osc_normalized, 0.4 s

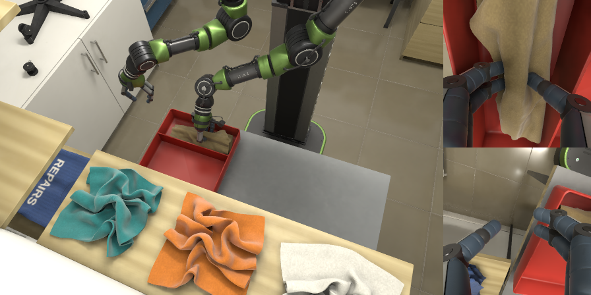R 371 -499 166, 0 0 -100, -38 93 0, 40, tips 0 -29 145, 12 28 146, -12 28 146. L 380 -232 52, 0 0 -100, 100 0 0, 21, tips 0 19 144, 12 -21 146, -12 -19 146. Base. Camera 951 163 1183, -42 -24 -88, -38 92 -8

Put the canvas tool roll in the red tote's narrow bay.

[0.000, 0.000, 0.000, 0.000, 0.000, 0.000, 0.37, 0.000, 0.000, 0.000, 0.000, 0.000, 0.000, 0.000, 0.000, 0.000, 0.003, 0.002, -0.015, 0.000, 0.000, 0.000, 0.62, 0.000, 0.126, 0.049, 0.000, -0.101, 0.034, 0.000, -0.104, 0.030, 0.000, 0.000, 0.000]
